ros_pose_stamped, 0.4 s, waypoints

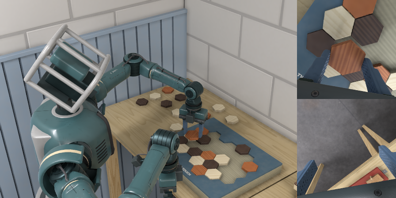R 331 -252 265, 0 0 -100, 0 100 0, 110. L 483 299 107, 0 1 -100, 87 -49 -1, 57. Base. Camera 274 -1179 1153, 2 86 -51, 100 -4 -4
right_pose: {position: {x: 0.3307, y: -0.2520, z: 0.2646}, orientation: {x: 0.000, y: 1.000, z: 0.000, w: 0.001}}
right_gripper: {position: 0.1100}
left_pose: {position: {x: 0.4828, y: 0.2989, z: 0.1066}, orientation: {x: -0.863, y: -0.504, z: -0.002, w: 0.007}}
left_gripper: {position: 0.0572}
base: {forward: 0.0000, left: 0.0000, turn_left: 0.000}

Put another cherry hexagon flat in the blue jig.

right_pose: {position: {x: 0.3305, y: -0.2518, z: 0.2642}, orientation: {x: 0.000, y: 1.000, z: 0.000, w: 0.000}}
left_pose: {position: {x: 0.4821, y: 0.2948, z: 0.0979}, orientation: {x: -0.864, y: -0.503, z: -0.002, w: 0.006}}
left_gripper: {position: 0.0474}
base: {forward: -0.0001, left: 0.0000, turn_left: 0.000}
